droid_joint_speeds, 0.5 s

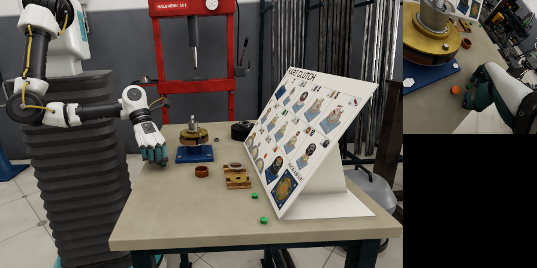R joints -19 23 110 -15 -82 80, 300 -427 849, 0 0 -100, 35 -94 0, 17, tips 16 24 107, 17 67 108, 6 44 74, -10 40 66, -22 39 60. Torso joints 443. Base. Camera 297 -1144 1185, 18 93 -32, 98 -21 -5

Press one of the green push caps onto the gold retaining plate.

[0.00, 0.00, 0.00, 0.00, 0.00, 0.00, 0.90, 0.001, 0.012, -0.001, 0.001, -0.009, -0.002, 0.000, 0.000, 0.000, -0.002, 0.000, 0.000, 0.000, 0.000, 0.000, 0.000, 0.000, 0.000, 0.000]
